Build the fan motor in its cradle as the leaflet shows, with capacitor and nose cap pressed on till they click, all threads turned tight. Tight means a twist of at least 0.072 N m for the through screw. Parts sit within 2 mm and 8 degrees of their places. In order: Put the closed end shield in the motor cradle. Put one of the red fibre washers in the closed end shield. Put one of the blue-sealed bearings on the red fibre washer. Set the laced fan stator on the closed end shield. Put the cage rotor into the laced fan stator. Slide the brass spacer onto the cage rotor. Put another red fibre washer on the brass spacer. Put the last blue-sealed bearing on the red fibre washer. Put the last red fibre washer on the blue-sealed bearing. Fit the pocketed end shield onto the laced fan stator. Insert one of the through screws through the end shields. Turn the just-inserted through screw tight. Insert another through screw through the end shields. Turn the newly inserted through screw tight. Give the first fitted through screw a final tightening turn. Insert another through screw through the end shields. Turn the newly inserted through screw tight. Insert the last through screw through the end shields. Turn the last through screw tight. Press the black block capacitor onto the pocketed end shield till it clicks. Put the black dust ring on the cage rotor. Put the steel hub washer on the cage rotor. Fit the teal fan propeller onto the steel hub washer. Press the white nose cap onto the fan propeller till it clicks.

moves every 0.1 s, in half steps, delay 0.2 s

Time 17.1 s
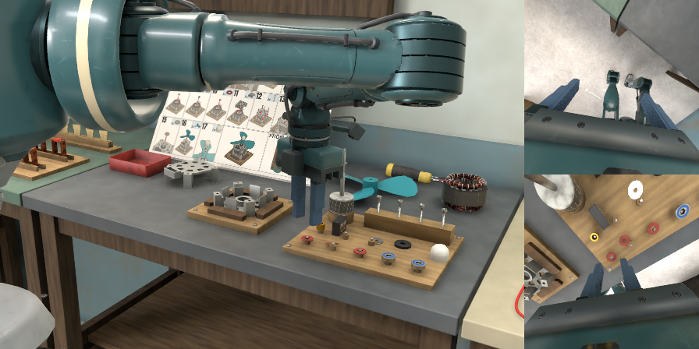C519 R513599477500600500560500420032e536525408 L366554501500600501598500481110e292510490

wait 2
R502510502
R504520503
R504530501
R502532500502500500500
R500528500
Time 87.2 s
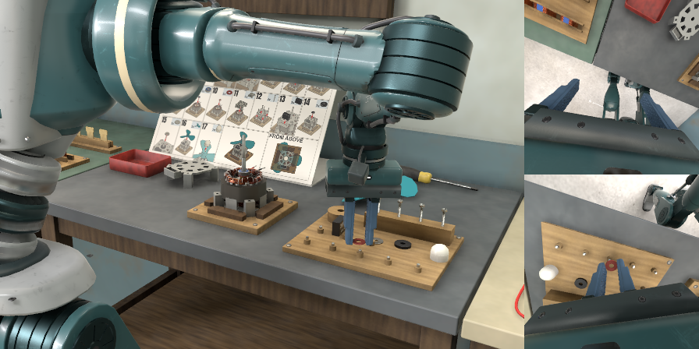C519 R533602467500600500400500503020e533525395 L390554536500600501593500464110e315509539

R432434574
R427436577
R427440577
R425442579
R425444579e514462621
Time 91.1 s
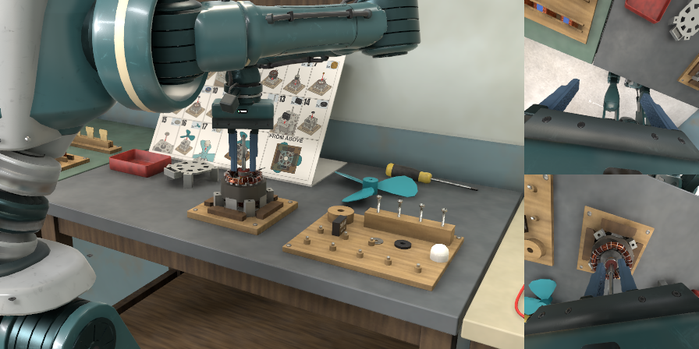C519 R486590516500600500400500503028e538519465 L390554536500600501593500464110e315509539

R500492500
R500480500
R500456502
R500430502
R496414507500504500500
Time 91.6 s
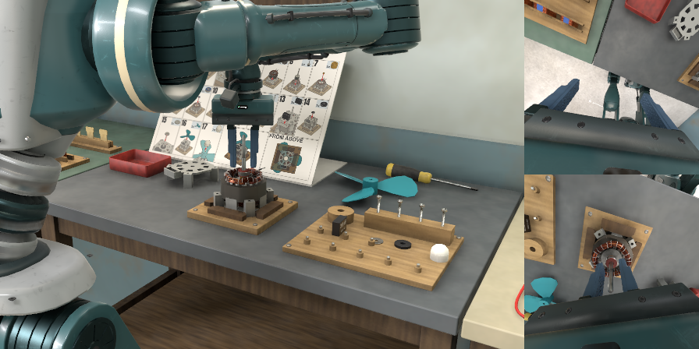C519 R486587516500600500400500503026e538518465 L390554536500600501593500464110e315509539

R490414518500510500500
R475434542500520500520e475462544
R457466571500536500500
R447500591500546500535
R441524600500550500500
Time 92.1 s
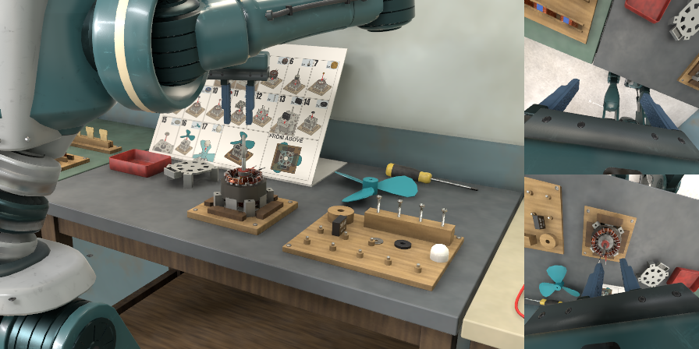C519 R482568522500600500401500514034e536510467 L390554536500600501593500464110e315509539

R441542600500550498537
R441554598502550498500
R444560595502548500538
R447564591502546500500
R455564579502540500500
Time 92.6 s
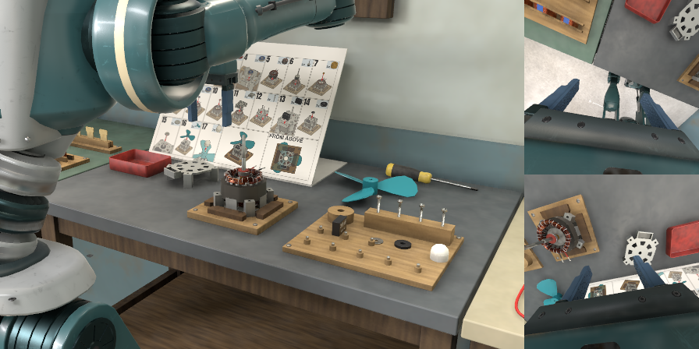C519 R466576548500600499417500556079e519511492 L390554537500600501593500464110e315509539

R465558560502530498500
R480548539502518498500
R491538516502508500500
R499526504
hold
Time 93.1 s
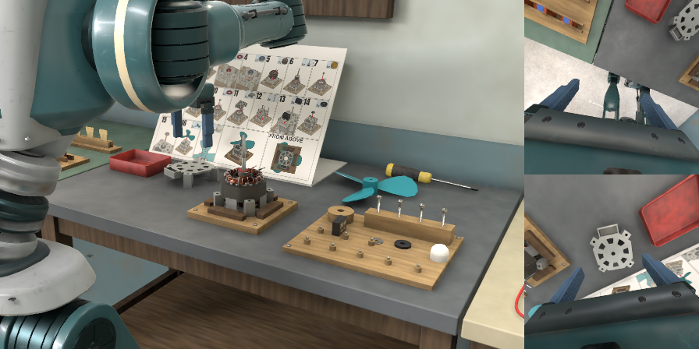C519 R456591564500600499435501576104e501521505 L390554536500600501593500464110e315509539

hold
hold
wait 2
R500510500
R500524502
R498544502
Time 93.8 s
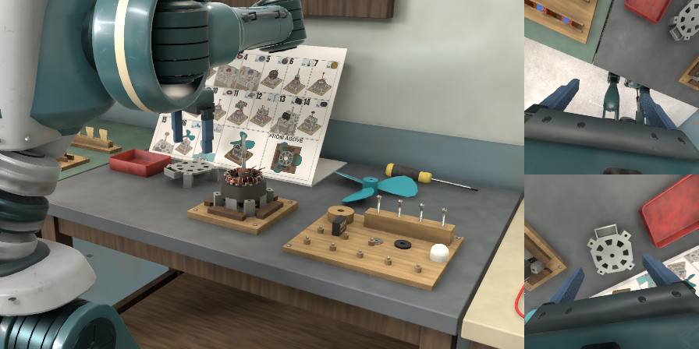C519 R456593564500600500436500577104e501522505 L390554536500600501593500464110e315509539

R498554502
R498552500
R500542500
R500530500
R500520500
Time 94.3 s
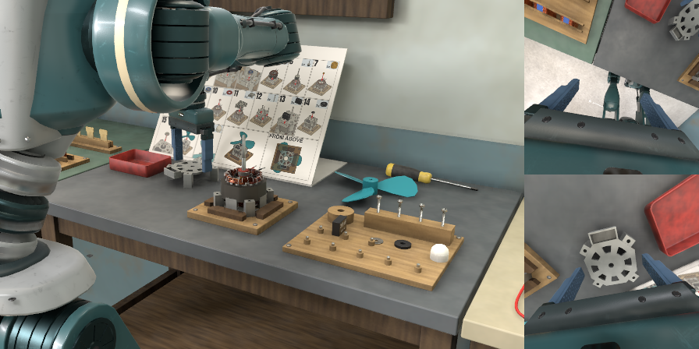C519 R456605564500600499436500577104e499528506 L390554536500600501593500464110e315509539

R500510500
R500504500
hold
R500500500500500500478
hold
hold
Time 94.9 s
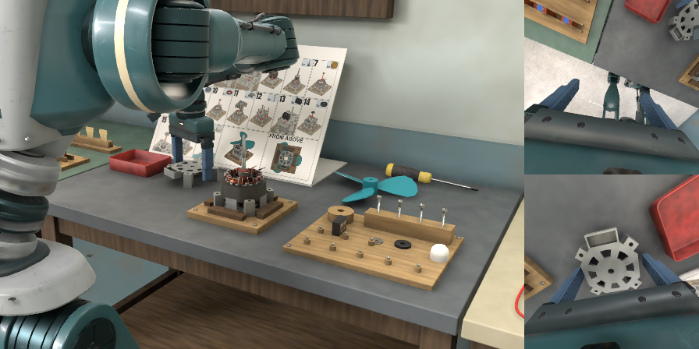C519 R456608564500600500436500577104e498531506 L390554536500600501593500464110e315509539

hold
hold
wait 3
R501490496
R502476492500498500500e511476496
R507454477500494500500
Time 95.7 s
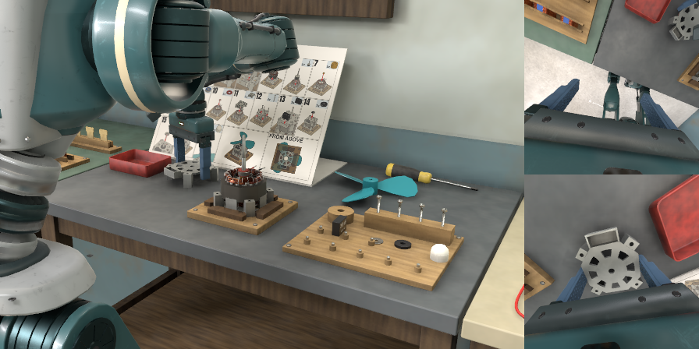C519 R456608564500600500436500577086e498531506 L390554536500600501593500464110e315509539

R510438459500490500500
R516424442500486500500
R518416430500482500500
R520412424498480500500
R520412422498480500500
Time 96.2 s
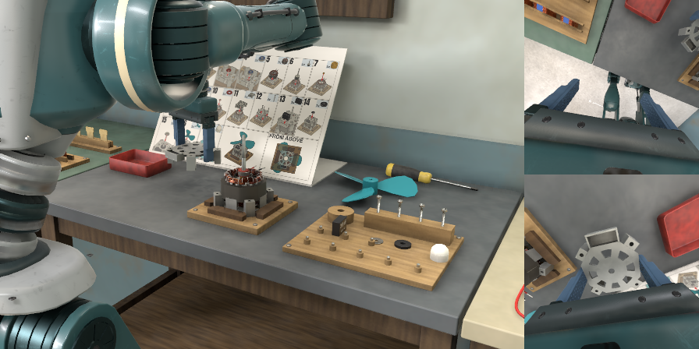C519 R459593554500600501429499571086e507521502 L390554536500600500593500464110e315509539

R520416422498480500500
R518420424498480500500
R516434434498482500500
R513448447498486502500
R510468463498490502500
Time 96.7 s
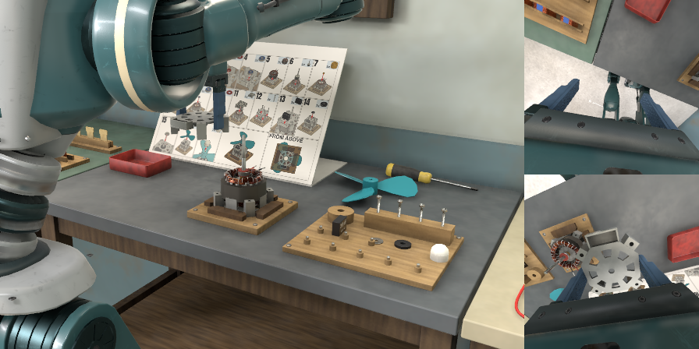C519 R464572534500600501418500557086e521509489 L390554536500600500593500464110e315509539

R507482477498494500500
R503492486
R501496496500498500500
hold
hold
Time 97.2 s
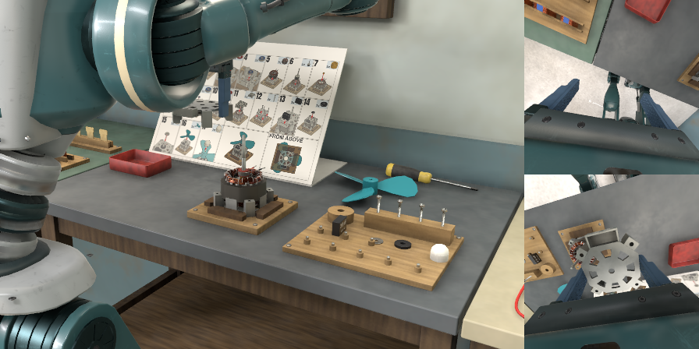C519 R466566527500600500414500551086e526505482 L390554536500600501593500464110e315509539

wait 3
R509500496
R521500488
R539502477
R555502468
R565502462
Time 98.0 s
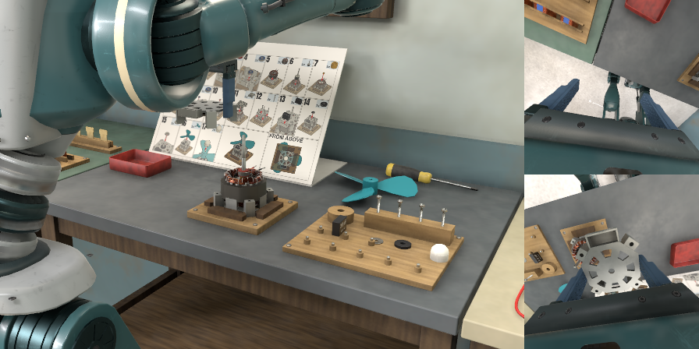C519 R469566525500600500414500551086e528506480 L390554537500600501593500464110e315509539

R565502462e534504431
R553506468
R537510479
R519520488
R507530495
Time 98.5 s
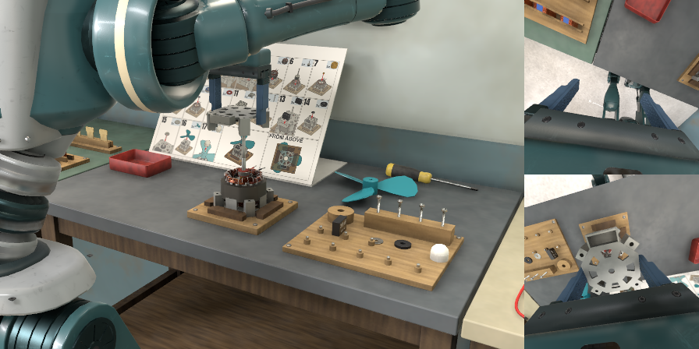C519 R484567517500600500414499551086e537508464 L390554536500600501593500464110e315509539

R500530500
R500524502
R500514500
R500504500
hold
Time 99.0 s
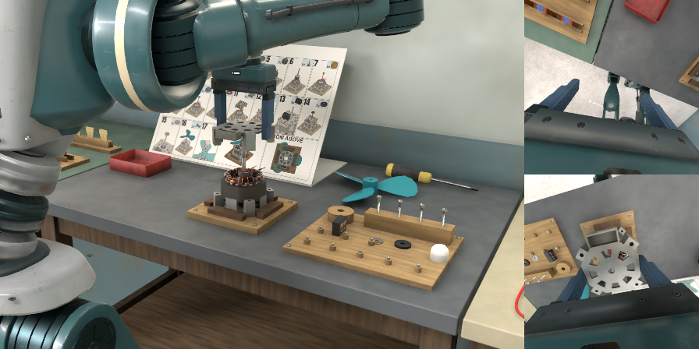C519 R486574516500600500414500551086e538511463 L390554536500600501593500464110e315509539

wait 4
R500502500
R500506500
R500510500500502500500
R500510500
R500510500
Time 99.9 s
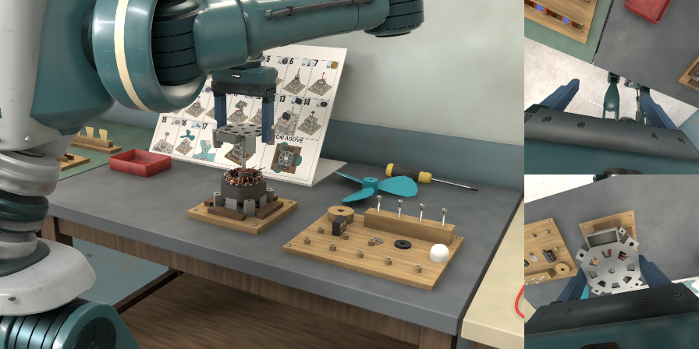C519 R486575516500600500414500551086e538511463 L390554536500600501593500464110e315509539

R500510500
R500510500
R500510500
R500510500
R500510500
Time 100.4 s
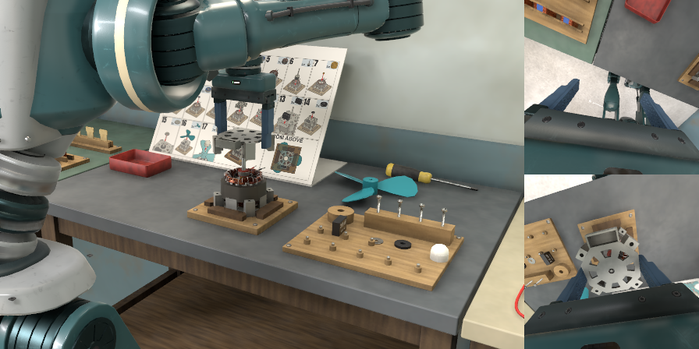C519 R486578516500600500414500551086e538513463 L390554536500600501593500464110e315509539

R500510500
R500510500
R498510500
R498510500
R500510500
